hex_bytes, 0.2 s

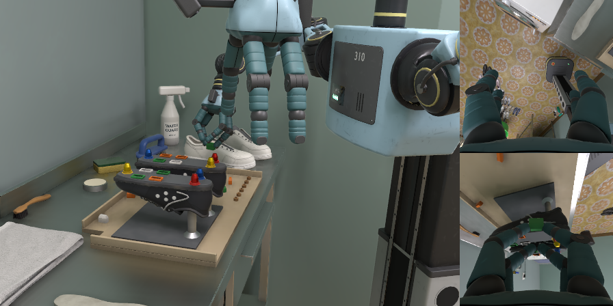R -46 318 1189, -24 87 -44, 88 1 -47, 17, tips 19 -17 131, 19 17 131, -19 10 129, -19 -9 128. L 34 101 486, 0 100 0, -23 0 97, 112, tips 19 66 131, 19 -66 131, -19 -66 131, -19 66 131. Base. Camera 1413, 1 28 96, 100 -3 0

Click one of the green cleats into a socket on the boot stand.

5F47E98537CB80B7C4FC88008167F38007E97F58007E57FA80081B7FA800800800800800800000800800800800800800800800800800800800800800800
